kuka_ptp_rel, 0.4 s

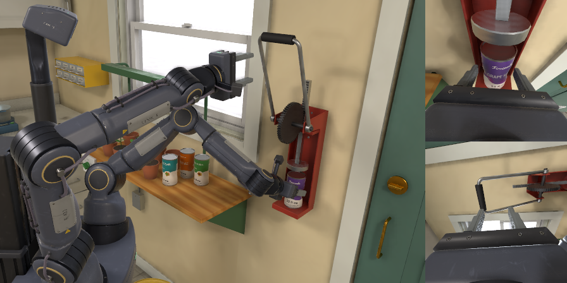R joints 13 7 56 83 4 12 66, 493 25 581, 70 70 9, 6 7 -100, 54. L joints -9 53 7 75 77 -65 113, 708 240 122, 64 64 -42, 70 -71 0, 80. Torso joints 516. Camera 376 -940 745, 3 93 -36, 100 -2 4

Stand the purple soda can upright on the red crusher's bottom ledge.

R: PTP_REL {A1 -0.05, A2 0.03, A3 -0.04, A4 -0.02, A5 -0.04, A6 0.00, A7 0.02}
L: PTP_REL {A1 -5.87, A2 -3.21, A3 1.76, A4 9.22, A5 2.00, A6 -7.33, A7 5.52}
L: GRIP(109.9)
